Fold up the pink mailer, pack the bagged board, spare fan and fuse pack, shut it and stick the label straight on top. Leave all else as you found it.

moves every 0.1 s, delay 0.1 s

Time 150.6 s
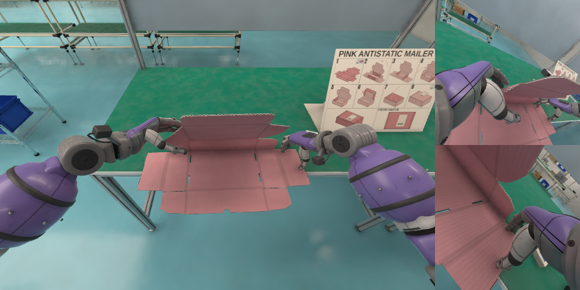C549 R564620345503600503459499591070t512503624i521585625m504592625r487593622e596580253 L476583337590542504506496400071t515496625i521411625m504411625r487410622e393576247 E500550

L508497559489487498500
L506503560487489498500
L505506556486490499500
L504506536491494499500
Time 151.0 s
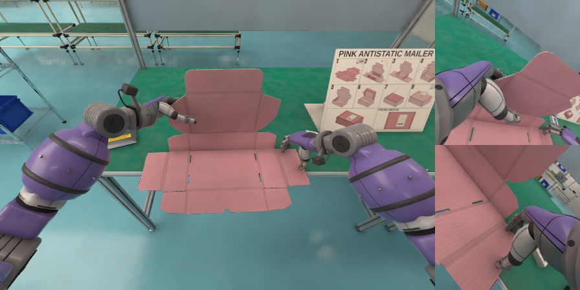C549 R564620345503600503459499591070t512503624i521585625m504592625r487593622e596580253 L479581361590542512522479405071t515496625i521411625m504411625r487410622e407580265 E500550

L503504515
Lr500501500
hold
hold
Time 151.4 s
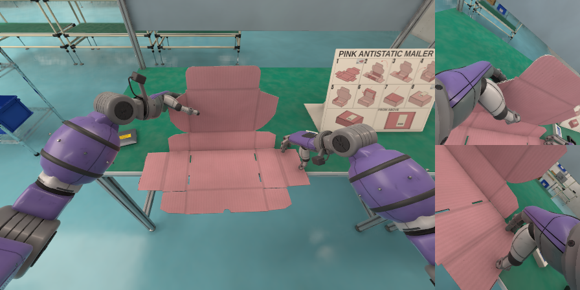C549 R564620345503600503459499591071t512503624i521585625m504592625r487593622e596580253 L479582367590542513525474407071t515496625i521411625m504411625r487410622e412579272 E500550

hold
L501502503
L501503504
hold
hold
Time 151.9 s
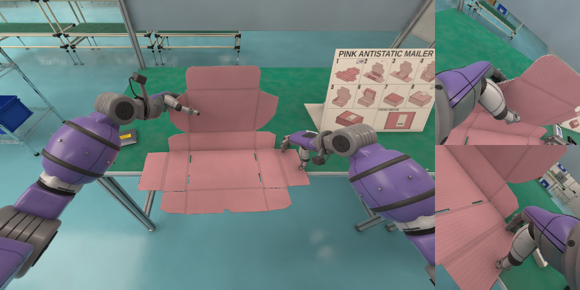C549 R564620345503600503459499591071t512502624i521585625m504592625r487593622e596580253 L479583368590542513526474407071t515496625i521411625m504411625r487410622e412579273 E500550

hold
R501501502500500500500
hold
hold
hold
